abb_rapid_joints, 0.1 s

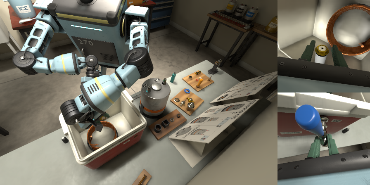R joints 91 4 -104 120 16 -98 61, 387 79 915, 74 21 -64, 60 -63 49, 20. L joints 114 18 -115 69 111 -98 -85, 501 185 925, -42 26 -87, 63 -61 -48, 45. Torso joints 457. Base. Camera 807 392 1542, -64 -8 -76, -19 98 6
T_ROB_R: MoveAbsJ [90.8,3.8,-104.1,120.0,16.2,-98.4,61.2], vmax, fine, tool0;
T_ROB_R: g_MoveTo 20.1;
T_ROB_L: MoveAbsJ [114.5,17.7,-114.7,68.9,110.9,-98.2,-85.0], vmax, fine, tool0;
T_ROB_L: g_MoveTo 45.4;
Set_torso [456.9];
Set_base [0.0,0.0,0.0];

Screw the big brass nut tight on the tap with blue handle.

T_ROB_R: MoveAbsJ [90.3,4.4,-103.5,120.3,16.1,-97.8,62.0], vmax, fine, tool0;
T_ROB_R: g_MoveTo 0.0;
T_ROB_L: MoveAbsJ [114.6,18.4,-114.5,70.0,110.5,-97.2,-84.7], vmax, fine, tool0;
T_ROB_L: g_MoveTo 20.4;
Set_base [0.1,-0.1,0.0];
